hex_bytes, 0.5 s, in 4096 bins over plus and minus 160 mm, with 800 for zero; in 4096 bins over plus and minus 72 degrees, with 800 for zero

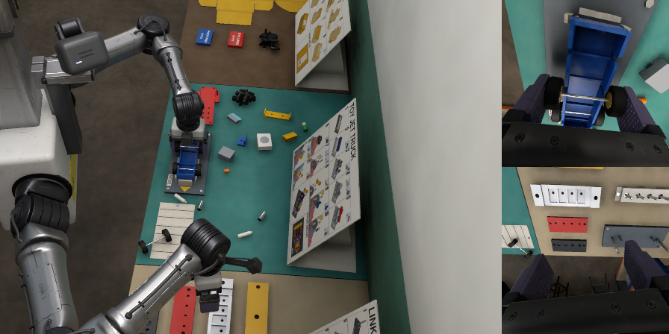R -39 1119 577, 0 100 0, 17 0 -99, 94. L -121 1331 1157, 0 100 0, 100 0 -5, 85. Base. Camera 2194, 4 78 63, 100 -5 0

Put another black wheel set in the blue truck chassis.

80080080080080080000080F8058718097F6800367800800800
